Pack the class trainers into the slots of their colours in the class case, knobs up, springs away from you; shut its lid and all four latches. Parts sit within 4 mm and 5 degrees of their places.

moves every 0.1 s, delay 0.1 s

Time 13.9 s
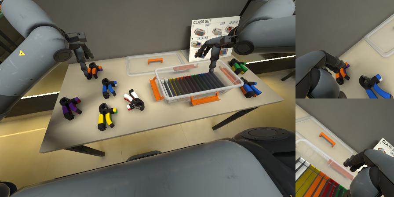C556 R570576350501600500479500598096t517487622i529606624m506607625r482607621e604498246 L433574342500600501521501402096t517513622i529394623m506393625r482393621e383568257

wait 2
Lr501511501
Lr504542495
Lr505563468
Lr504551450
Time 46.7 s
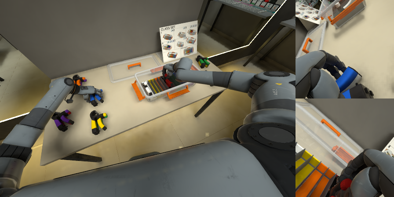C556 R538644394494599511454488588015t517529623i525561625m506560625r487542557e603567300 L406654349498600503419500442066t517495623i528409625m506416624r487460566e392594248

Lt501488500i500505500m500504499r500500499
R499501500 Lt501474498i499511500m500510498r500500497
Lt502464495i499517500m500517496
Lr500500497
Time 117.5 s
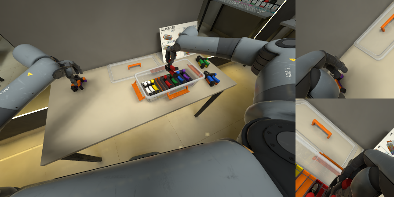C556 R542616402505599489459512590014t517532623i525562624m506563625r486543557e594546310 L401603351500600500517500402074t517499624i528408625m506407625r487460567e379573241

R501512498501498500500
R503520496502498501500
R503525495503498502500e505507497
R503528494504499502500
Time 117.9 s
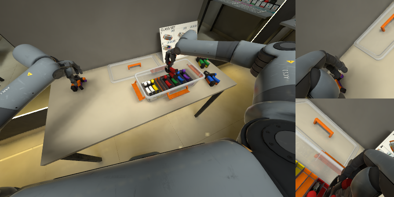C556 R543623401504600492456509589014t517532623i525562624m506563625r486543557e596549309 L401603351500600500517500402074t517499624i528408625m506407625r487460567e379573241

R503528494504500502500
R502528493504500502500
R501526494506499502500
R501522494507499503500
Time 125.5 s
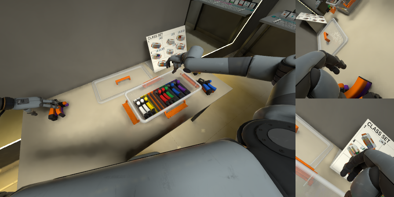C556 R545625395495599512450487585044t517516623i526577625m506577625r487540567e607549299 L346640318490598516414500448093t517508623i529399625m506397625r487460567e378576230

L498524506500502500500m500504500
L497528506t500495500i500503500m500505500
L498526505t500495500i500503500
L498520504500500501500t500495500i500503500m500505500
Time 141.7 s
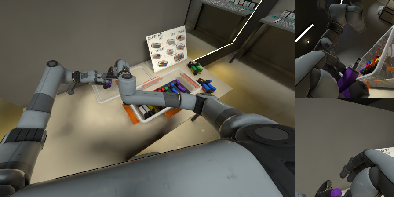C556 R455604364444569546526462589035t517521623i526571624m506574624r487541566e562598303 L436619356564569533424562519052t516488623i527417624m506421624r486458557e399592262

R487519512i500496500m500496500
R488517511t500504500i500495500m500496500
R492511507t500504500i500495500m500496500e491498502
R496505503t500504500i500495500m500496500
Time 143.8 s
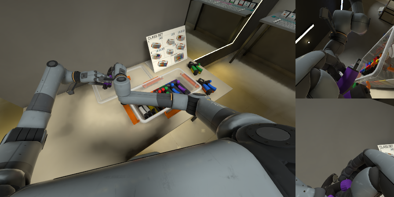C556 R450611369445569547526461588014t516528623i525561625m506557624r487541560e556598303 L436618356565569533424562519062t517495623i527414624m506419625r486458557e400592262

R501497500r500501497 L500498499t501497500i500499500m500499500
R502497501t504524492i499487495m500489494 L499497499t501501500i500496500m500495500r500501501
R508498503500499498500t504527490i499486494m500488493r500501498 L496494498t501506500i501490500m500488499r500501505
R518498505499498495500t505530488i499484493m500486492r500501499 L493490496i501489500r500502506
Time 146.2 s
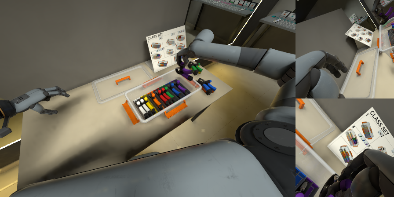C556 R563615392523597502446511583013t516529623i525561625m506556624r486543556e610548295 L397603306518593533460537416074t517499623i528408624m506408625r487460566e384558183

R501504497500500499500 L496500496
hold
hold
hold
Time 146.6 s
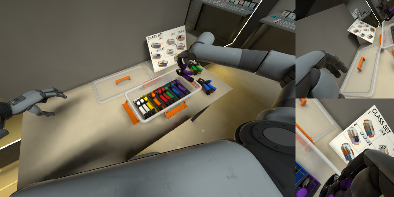C556 R563617391523597502446511583013t517529623i525561625m506556624r486543556e610549295 L396603305517593532462536415074t517499623i528408624m506408625r487460566e385557182

hold
R500499499
R501502498499500501500 L500500500
R504506497499500503500
R506513496500500504500
R506521494500500505500
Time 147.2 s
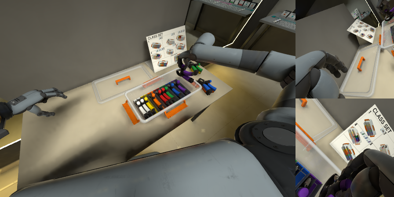C556 R565619391520598501446510583013t517529623i525561625m506556624r486543556e612549293 L396603305517593532462536415074t517499623i528408624m506408625r487460566e385557182

R505526493501499505500
R504528493503500503500
R503528494504500503500
R503527494504500503500e503508495
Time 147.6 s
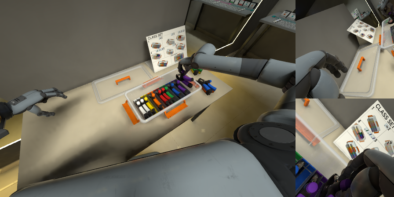C556 R566630388515599504445505583013t517529623i525561625m506556624r486543556e613553291 L396603305517593532462536415074t517499623i528408624m506408625r487460566e385557182

R503524495505500503500e503509495
R502521495507498504500e505511491
R502519494507497504500e505512490
R502516494507496504500e504511492
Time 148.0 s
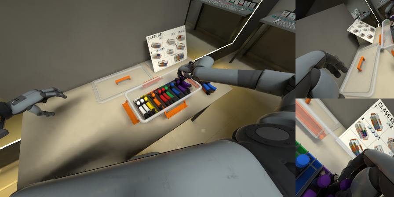C556 R567641386509599513443494582013t517529623i525561625m506556624r486543556e615558288 L396603305517593532462536415074t517499623i528408624m506408625r487460566e385557182

R501513495505496503500
R501510496502497502500
R501504499
R500503499
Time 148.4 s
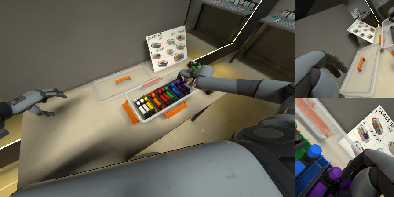C556 R568646385504598520440487579013t517529623i525562625m506556624r486543556e616560286 L396603305517593532462536415074t517499623i528408624m506408625r487460566e385557182

Rt504530488i498481492m500487493
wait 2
R501503500500500500500t502516496i499490497m500493497
R501502500t500501500i500500501m500499500
R500502499t500499500i500501500m500501500
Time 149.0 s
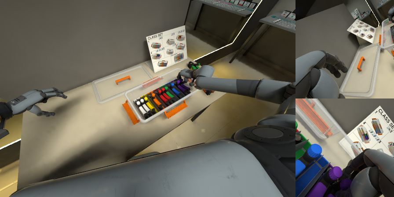C556 R568646385505598520440487579015t517528623i525563625m506557625r486543556e616560286 L396603305517593532462536415074t517499623i528408624m506408625r487460566e385557183

Rt500499500i500501500m500501500
R501502499t500499499i500502499m500502499
R501500499t500498500i500502500m500502500
R500494498t500491500i501508499m500513499r500499504
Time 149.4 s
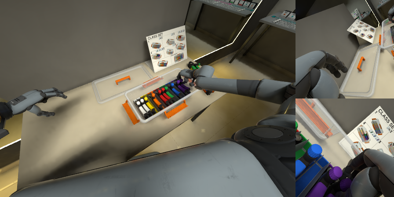C556 R568646384504598520440487579019t517527623i525565625m506560624r486543556e616560286 L396603305517593532462536415074t517499623i528408624m506408625r487460566e385557182

R499484497t500486500i501514499m500521499r500499505
R499470496t500491501i501510500m500516500r500499505
R499460495m500507500r500499505
R499462496t500500501m500500501r500499505
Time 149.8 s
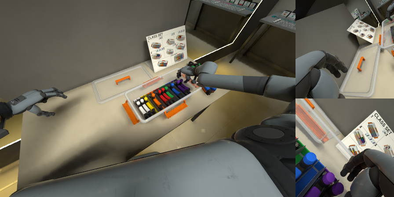C556 R568634383504598520440487579046t517515624i526577625m506578624r487541562e618552283 L396603305517593532462536415074t517499623i528408624m506408625r487460566e385557182

R500471498t500501500r500499504
R500484500
hold
hold
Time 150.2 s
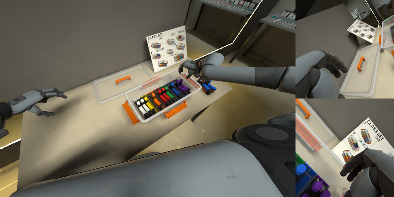C556 R567626383504598520440487579044t517516624i526577625m506577625r487540566e619546282 L396603305517593532462536415074t517499623i528408624m506408625r487460566e385557182

hold
hold
B500500503
B500500509
B500500517
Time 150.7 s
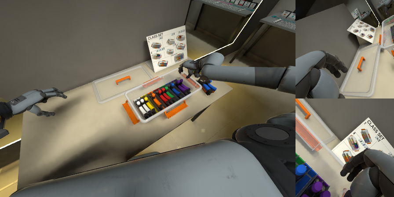C556 R567626383504598520440487579044t517516624i526577625m506577625r487540566e619546282 L396603305517593532462536415074t517499623i528408624m506408625r487460566e385557182

B500500524
L499500499 B500500530
B500500536
R499500500 B500500541
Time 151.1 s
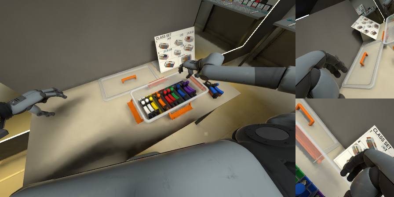C556 R567626383504598520440487579044t517516624i526577625m506577625r487540566e619546282 L396603305517593532462536415074t517499623i528408624m506408625r487460566e385557182

B500500546
B500500552
L499500499 B500500557
R499499500 L499500499 B500500561
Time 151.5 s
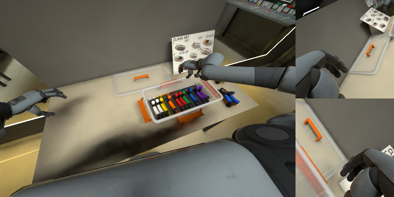C556 R567626383504598520440487579044t517516624i526577625m506577625r487540566e619547282 L396603305517593532462536415074t517499623i528408624m506408625r487460566e385558182

B500500565
B500500570
R499500500 B499500574
B499500577
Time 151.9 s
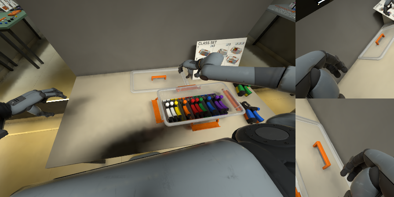C556 R567626383504598520440487579044t517516624i526577625m506577625r487540566e619547282 L396603305517593532462536415074t517499623i528408624m506408625r487460566e385558182

L500500499500499500500 B500500580
B500500581
L500500500 B500500583
B500500583
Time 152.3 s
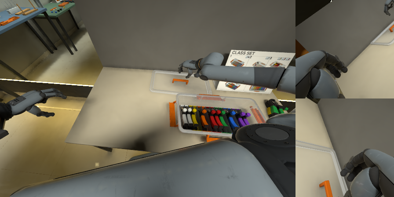C556 R567626383504598520440487579044t517516624i526577625m506577625r487540566e619547282 L396603305517593532462536415074t517499623i528408624m506408625r487460566e385557182

B500500584
B500500584
B500500584
B499500583
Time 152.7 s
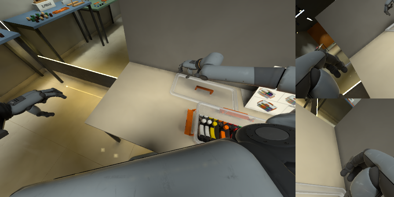C556 R567626383504598520440487579044t517516624i526577625m506577625r487540566e619547282 L396603305517593532462536415074t517499623i528408624m506408625r487460566e385557182

B499500581
B500500579
B500500576
B500500573
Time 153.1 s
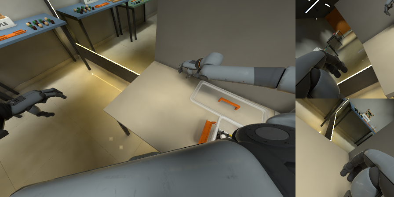C556 R567626383504598520440487579044t517516624i526577625m506577625r487540566e619547282 L396603305517593532462536415074t517499623i528408624m506408625r487460566e385557182

B500500570
B500500565
B500500560
R501500499 B500500556
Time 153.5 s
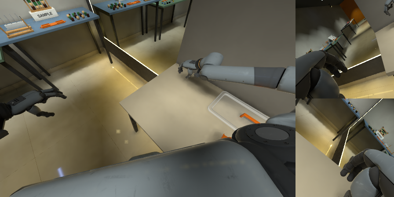C556 R567626383504598520440487579044t517516624i526577625m506577625r487540566e619547282 L396603305517593532462536415074t517499623i528408624m506408625r487460566e385557182

B500500551
R501500500 B500500545
B500500539
L501500501 B500500534
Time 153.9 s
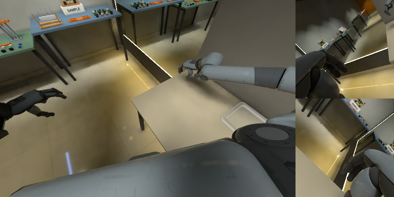C556 R567626383504598520440487579044t517516624i526577625m506577625r487540566e619547282 L396603305517593532462536415074t517499623i528408624m506408625r487460566e385557182

R501500500 B499500528
B499500521
L500499500500501500500 B500500515
R502500499 L501499500 B500500508
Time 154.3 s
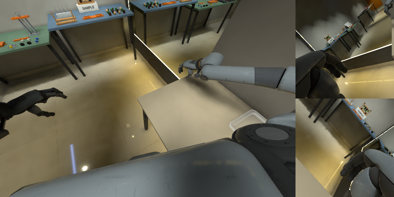C556 R567626383504598520440487579044t517516624i526577625m506577625r487540566e619547282 L396603305517593532462536415074t517499623i528408624m506408625r487460566e385557183

R501500500
B495500500
L500500500 B487500499
B479500500
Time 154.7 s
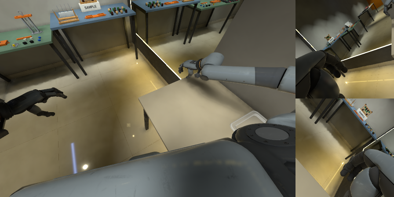C556 R567626382504598519440487579044t517516624i526577625m506577625r487540566e619546281 L396603305517593532462536415074t517499623i528408624m506408625r487460566e385557181

B472500500
B465500501
B459500501
B453500501
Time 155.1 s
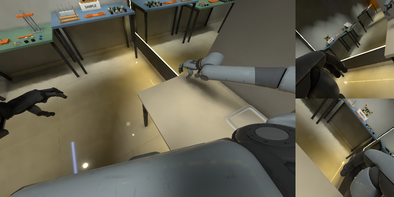C556 R567626382504598519440487579044t517516624i526577625m506577625r487540566e619546281 L396603305517593532462536415074t517499623i528408624m506408625r487460566e385557182

B448500501
B443500501
B439500500
B435500500
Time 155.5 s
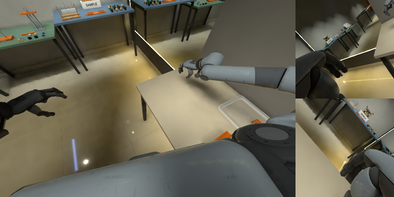C556 R567626383504598520440487579044t517516624i526577625m506577625r487540566e619546282 L396603305517593532462536415074t517499623i528408624m506408625r487460566e385557182

B433500500
B431500500
B430500500
B430500500
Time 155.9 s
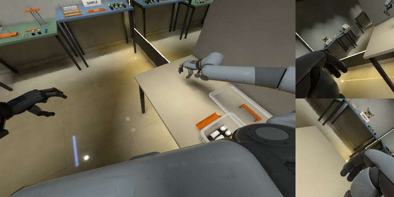C556 R567626383504598520440487579044t517516624i526577625m506577625r487540566e619546282 L396603305517593532462536415074t517499623i528408624m506408625r487460566e385557182

B430500500
B431500500
B434500500
B437500500
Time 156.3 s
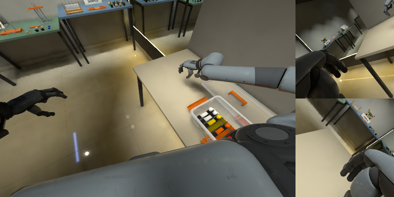C556 R567626383504598520440487579044t517516624i526577625m506577625r487540566e619546282 L396603306517593532462536415074t517499623i528408624m506408625r487460566e385558183

B441500500
B445500500
B451500500
B457500500
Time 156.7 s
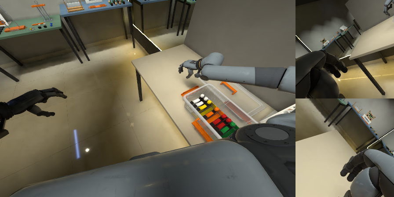C556 R567625383504598520440487579044t517516624i526577625m506577625r487540566e619546283 L396603306517593532462536415074t517499623i528408624m506408625r487460566e385558183

B463500500
B469500500
B476500500
R500501501 B483500500
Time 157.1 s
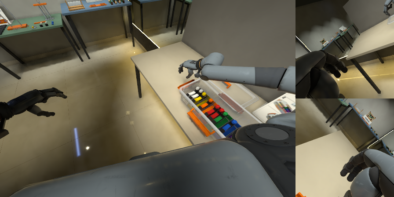C556 R567625383504598520440487579044t517516624i526577625m506577625r487540566e619546282 L396603306517593532462536415074t517499623i528408624m506408625r487460566e385558183

B491500500
B498500498
B501500492
B500500483
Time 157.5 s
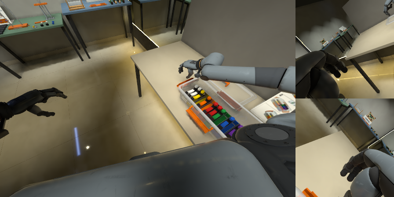C556 R567626383504598520440487579044t517516624i526577625m506577625r487540566e619546282 L396603305517593532462536415074t517499623i528408624m506408625r487460566e385557182

B500500472
R502499498 L502499499 B500500463
L502499500 B500500455
R501501500 B500500449
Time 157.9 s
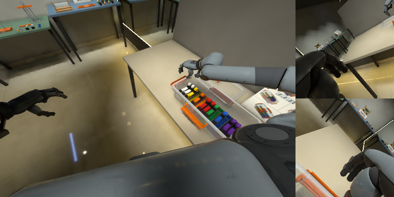C556 R568626383504598520440487579044t517516624i526577625m506577625r487540566e619546282 L396603306517593532462536415074t517499623i528408624m506408625r487460566e385557183

L500500501 B500500443
R501500500 B500500437
B500500431
R501499499 B500500426
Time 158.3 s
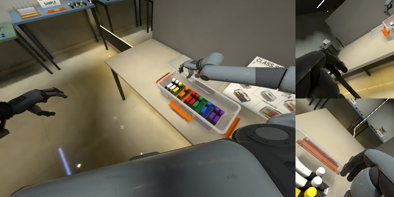C556 R568626382504598520440487579044t517516624i526577625m506577625r487540566e619546282 L396603306517593532462536415074t517499623i528408624m506408625r487460566e385557183

L501500500 B500500423
B500500421
R500500500 B500500419
B500500419
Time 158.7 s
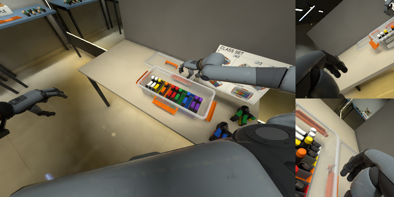C556 R568626382504598520440487579044t517516624i526577625m506577625r487540566e619546281 L396603306517593532462536415074t517499623i528408624m506408625r487460566e385557183

B500500420
B500500422
B500500425
B500500429
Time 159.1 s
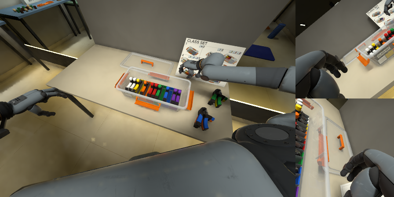C556 R568626382504598520440487579044t517516624i526577625m506577625r487540566e619546281 L396603306517593532462536415074t517499623i528408624m506408625r487460566e385557183

B500500434
B500500440
B500500448
R499500500 B500500455
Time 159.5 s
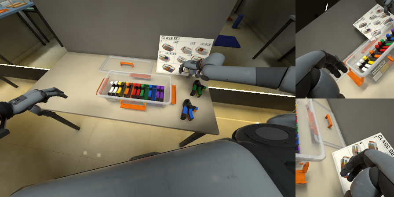C556 R568626382504598520440487579044t517516624i526577625m506577625r487540566e619546281 L396603306517593532462536415074t517499623i528408624m506408625r487460566e384557183

B500500463
L499500499 B500500471
R499499500 B500500480
B500500489
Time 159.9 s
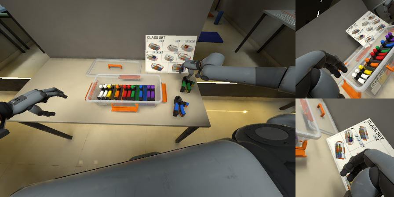C556 R568626382504598520440487579044t517516624i526577625m506577625r487540566e619546282 L396603306517593532462536415074t517499623i528408624m506408625r487460566e385557182

R498500501 L499500499
hold
L499500500
hold
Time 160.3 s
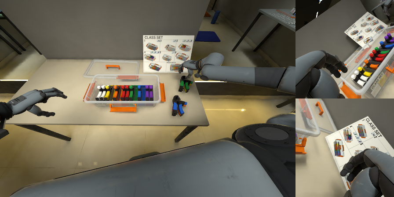C556 R567626383504598520440487579044t517516624i526577625m506577625r487540566e619547282 L396603305517593532462536415074t517499623i528408624m506408625r487460566e385558182

hold
R498499493497497498500t500498500i500502500m500502500
R495498484492493496500t500492500i501508500m500508500
R491495472487488494500t500487500i501513500m500513500
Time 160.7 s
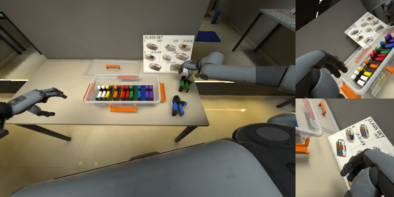C556 R566625379506599514435493576049t517514624i527580625m506580625r487540566e618544282 L396603305517593532462536415074t517499623i528408624m506408625r487460566e385558182

R488495461483483493500t500484500i502516500m500516500
R487495453482479496500t500483500i502517500m500517500
R487497450482476500500t500486499i501512500m500514500
R488506450483475505500i501507499
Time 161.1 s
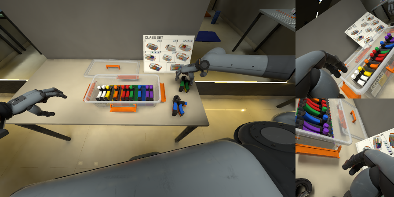C556 R561624359511599492416514552091t517493624i529602625m506601625r487540566e619539281 L396603305517593532462536415074t517499623i528408624m506408625r487460566e385558182

R490518452486475509500
R492531456489476511500
R494538461491478512500
R496531472493484510500
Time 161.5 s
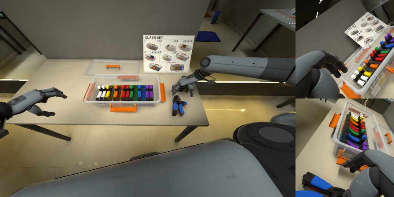C556 R557636339502598478401505516096t517490623i529604624m506604625r487540566e618544282 L396603305517593532462536415074t517499623i528408624m506408625r487460566e385558182

R498519483495491506500
R499509492498496503500
R499503497
hold
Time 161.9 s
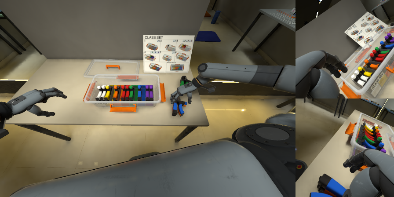C556 R556641334498597475400500507096t517490623i529604624m506604625r487540566e618548283 L396603305517593532462536415074t517499623i528408624m506408625r487460566e385558182

hold
R498508499t500505501i500498501m500498500
R497516497500501500500t500507501i500495501m500496500
R497523495
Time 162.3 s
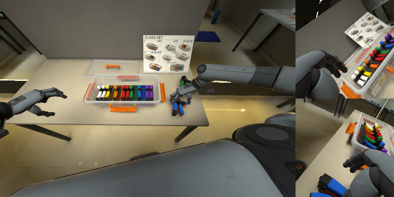C556 R556644334498597474400500508090t517495624i529601625m506602625r487540566e618549284 L396603305517593532462536415074t517499623i528408624m506408625r487460566e385558182

R497526494500501500500t500504500i500496500m500496500
R497524494t500503500i500497500m500496500
R499518495t500503500i500497500m500496500e497505505
R500510497t500503500i500497500m500496500e498503503
